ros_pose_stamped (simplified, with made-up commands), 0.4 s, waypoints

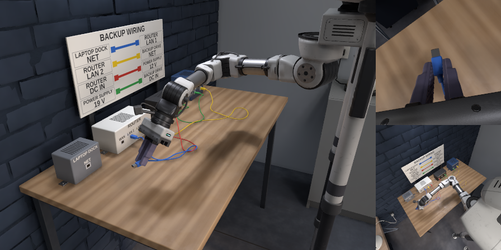R 654 378 115, 24 55 -80, 91 -41 -1, 14. Base. Camera 175 995 597, 42 -80 -43, -89 -46 -1
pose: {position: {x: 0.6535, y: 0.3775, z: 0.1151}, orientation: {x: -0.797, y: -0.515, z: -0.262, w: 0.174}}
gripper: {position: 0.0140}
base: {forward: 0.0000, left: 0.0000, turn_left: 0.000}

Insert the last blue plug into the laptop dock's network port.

pose: {position: {x: 0.7373, y: 0.3855, z: 0.1067}, orientation: {x: -0.901, y: -0.297, z: -0.298, w: 0.103}}
gripper: {position: 0.0080}
base: {forward: -0.0001, left: -0.0001, turn_left: 0.000}
